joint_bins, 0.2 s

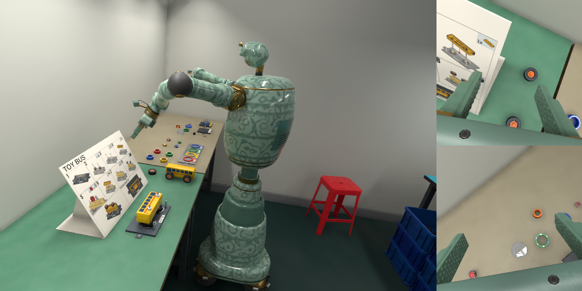R joints 84 13 -58 49 67 -80 -129, 749 -169 327, 64 3 -77, 4 -100 0, 110. L joints 11 106 -28 127 72 -72 -65, 385 516 249, 40 40 -83, 70 -72 0, 68. Torso joints 394. Base. Camera -653 1248 720, 54 -75 -37, -78 -62 12

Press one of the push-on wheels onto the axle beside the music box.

127 128 128 128 127 129 128 255 132 65 158 109 132 84 82 157 130 128 128 128
